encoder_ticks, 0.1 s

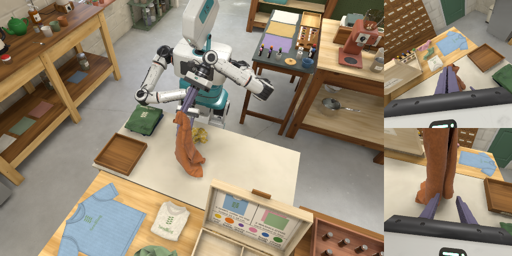R joints 66 9 -84 122 -164 109 88, 460 27 933, 79 6 -61, 7 -100 0, 52. L joints 110 31 -65 105 -103 93 45, 522 66 1219, 68 -24 -69, -43 -89 -12, 3. Torso joints 326. Base. Camera 1251 363 2018, -61 -21 -76, -33 94 0
2801,2155,1090,3433,184,3294,3051,52,3296,2403,1308,3244,880,3110,2556,3,326,0,0,2048

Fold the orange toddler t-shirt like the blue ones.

2827,2166,1052,3420,200,3262,3086,48,3295,2404,1307,3247,878,3109,2557,4,328,0,0,2048
